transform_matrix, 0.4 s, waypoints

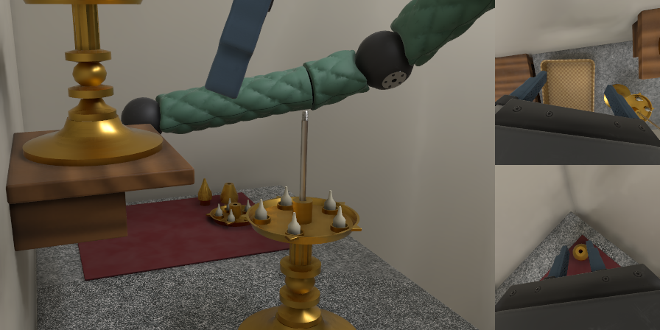R 969 -643 828, 59 -32 -75, -48 -88 0, 33. L 804 141 1154, 35 5 -93, -19 -97 -13, 110. Base. Camera 876 545 1205, -20 -94 -27, -98 21 0
right matrix: 0.654 -0.479 0.585 0.969 -0.361 -0.878 -0.315 -0.643 0.665 -0.005 -0.747 0.828; gripper: 0.033
left matrix: 0.917 -0.190 0.352 0.804 -0.223 -0.973 0.054 0.141 0.332 -0.128 -0.935 1.154; gripper: 0.110
base: 0.000 0.000 0.000

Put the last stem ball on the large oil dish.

right matrix: 0.651 -0.490 0.580 0.971 -0.367 -0.872 -0.325 -0.645 0.665 -0.001 -0.747 0.826
left matrix: 0.916 -0.190 0.353 0.803 -0.222 -0.973 0.054 0.141 0.333 -0.128 -0.934 1.155
